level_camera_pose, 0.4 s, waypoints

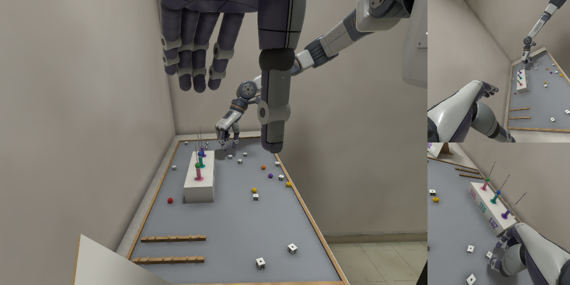R 38 344 761, 4 100 -8, -88 0 -47, 13, tips 15 27 124, 15 66 126, 6 44 74, -10 40 66, -21 39 59. L 16 45 198, -11 97 23, 39 26 -88, 96, tips 15 12 123, 21 -106 124, 4 -106 125, -13 -107 122, -28 -104 102. Base. Camera 408, -3 39 92, 100 7 0
R510586440504600492412500453013t500500500i500500500m500500500r500500500l500500500 L504511299489597523539526412096t500500500i500500500m500500500r500500500l500500500 B500500500

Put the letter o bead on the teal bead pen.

R510595439504600492409500459006t500505500i500494500l501500499
